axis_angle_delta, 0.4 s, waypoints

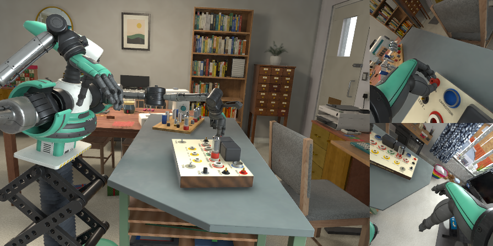R 342 -327 289, 1 0 -100, 100 0 1, 96, tips 15 -12 123, 21 106 124, 4 106 125, -13 107 122, -28 104 102. L 679 198 74, 0 -1 -100, -18 -98 1, 10, tips 15 -35 124, 24 -59 125, 6 -61 125, -10 -40 63, -21 -40 57. Base. Camera 684 -1038 433, -13 96 -24, 99 15 5

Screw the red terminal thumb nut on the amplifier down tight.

right position: 0.0 0.0 0.0
left position: 0.0 0.1 0.0; rotation: 0.01 0.00 -1.00 28.7; gripper: 0.0; thumb: 0.2 -1.9 -0.7; index: -0.2 0.9 -0.3; middle: 0.0 1.0 -0.4; ring: 0.0 0.0 -0.5; little: 0.1 -0.1 -0.3
base: 0.0 0.0 0.0
